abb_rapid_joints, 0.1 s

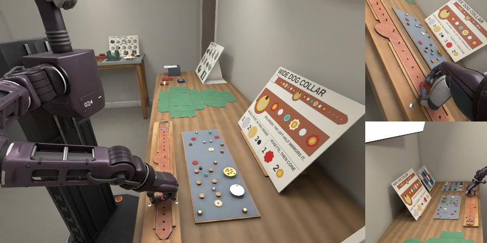R joints 97 65 -120 107 91 -30 -8, 477 -216 901, 0 0 -100, 69 72 0, 8, tips 15 24 91, 15 53 92, 5 36 58, -8 35 51, -18 34 46. Torso joints 671. Camera 642 -545 1339, -26 84 -48, 96 28 -4
MoveAbsJ [96.5,65.2,-119.6,107.1,90.6,-30.0,-7.8], vmax, fine, tool0;
g_MoveTo 8.1;
Set_thumb [15.0,23.9,90.6];
Set_index [15.2,52.8,92.3];
Set_middle [5.1,36.5,57.8];
Set_ring [-8.3,34.6,51.1];
Set_little [-17.9,33.9,46.3];
Set_torso [671.1];

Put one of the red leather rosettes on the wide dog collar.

MoveAbsJ [96.2,65.2,-119.6,107.0,90.4,-29.7,-7.8], vmax, fine, tool0;
g_MoveTo 0.0;
Set_thumb [15.1,26.8,89.5];
Set_index [15.0,50.3,91.1];
Set_middle [5.1,36.5,58.5];
Set_ring [-8.4,34.7,51.1];
Set_little [-17.7,33.9,46.7];
